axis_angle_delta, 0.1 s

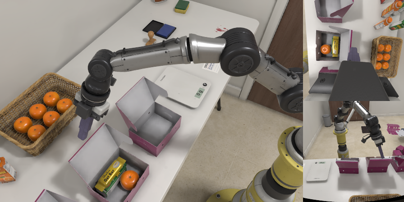R 651 -168 220, 38 9 -92, 67 -71 20, 0. Camera 567 266 838, -16 -62 -76, -97 25 0

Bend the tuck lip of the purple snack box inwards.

position: 0.0 0.0 0.0; rotation: -0.01 -1.00 0.06 0.3
